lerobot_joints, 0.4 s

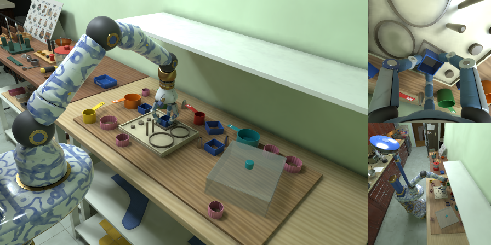R joints 13 37 15 89 -11 55 -85, 574 -24 916, 1 0 -100, 0 100 0, 40, tips 0 -26 145, 26 13 146, -26 13 146. Torso joints 516. Base. Camera -218 -804 1585, 65 55 -52, 68 -73 6
{"j1.pos": 13.0, "j2.pos": 37.2, "j3.pos": 14.9, "j4.pos": 89.3, "j5.pos": -11.2, "j6.pos": 54.6, "j7.pos": -84.6, "grip.pos": 28, "thumb_x.pos": 0.0, "thumb_y.pos": -25.8, "thumb_z.pos": 144.9, "index_x.pos": 26.3, "index_y.pos": 13.4, "index_z.pos": 145.8, "middle_x.pos": -25.6, "middle_y.pos": 13.4, "middle_z.pos": 145.9, "t1.pos": 516.4, "forward.pos": 0.0, "left.pos": 0.0, "turn_left.pos": 0.0}

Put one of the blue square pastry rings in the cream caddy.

{"j1.pos": 13.0, "j2.pos": 37.5, "j3.pos": 14.9, "j4.pos": 89.2, "j5.pos": -11.3, "j6.pos": 54.3, "j7.pos": -84.5, "grip.pos": 19, "thumb_x.pos": 0.0, "thumb_y.pos": -25.3, "thumb_z.pos": 144.4, "index_x.pos": 24.3, "index_y.pos": 12.4, "index_z.pos": 144.9, "middle_x.pos": -23.6, "middle_y.pos": 12.5, "middle_z.pos": 144.9, "t1.pos": 516.4, "forward.pos": 0.1, "left.pos": 0.0, "turn_left.pos": 0.0}
